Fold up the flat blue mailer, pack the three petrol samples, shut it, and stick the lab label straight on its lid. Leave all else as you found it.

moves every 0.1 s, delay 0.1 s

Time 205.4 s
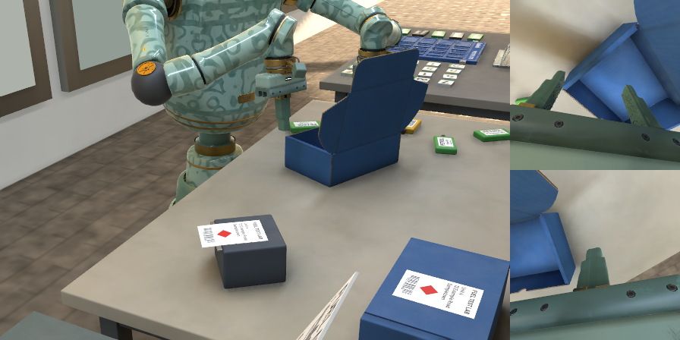C523 R513609564505600494423500437000e445579553 L572615619501600499474499403085e593577687

R491495495e495492496
hold
hold
R499500500500500501500
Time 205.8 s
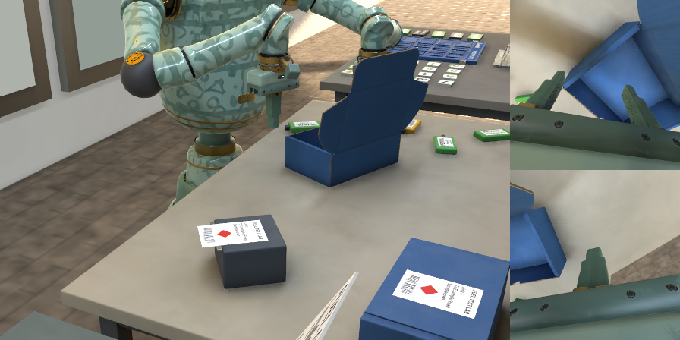C523 R508606561500600500422500437000e441574550 L572615619500600500475500403085e593577687

hold
R500500500
hold
L499499501
hold
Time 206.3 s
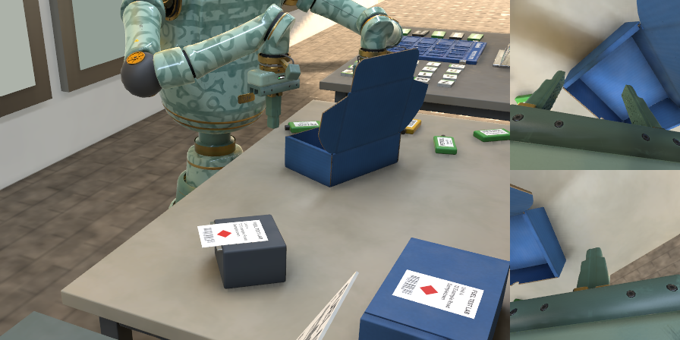C523 R508607561500600500422500437000e441574550 L572615619500600500475500403085e593577687

hold
L500500500
B497500504
B487501517
B472502534
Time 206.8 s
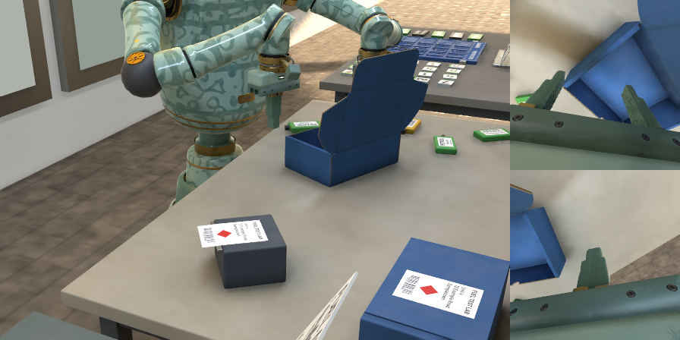C523 R509607561500600500422500437000e441574550 L572615620500600500475500403085e593577688

B460503549
B455503556
B457503554
B465502544
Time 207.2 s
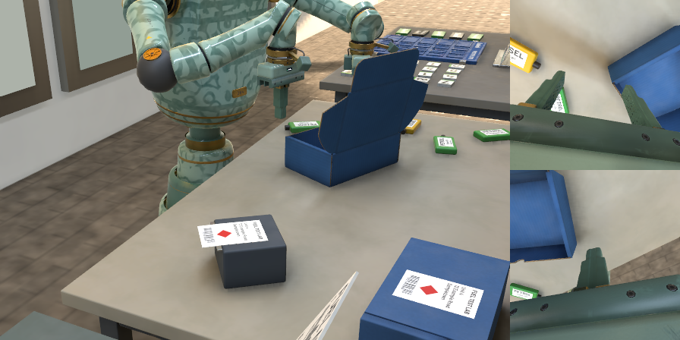C523 R514606581500600500432500427000e448574560 L569615648500600500489500401085e580577717

B478501528
B492501511
hold
hold
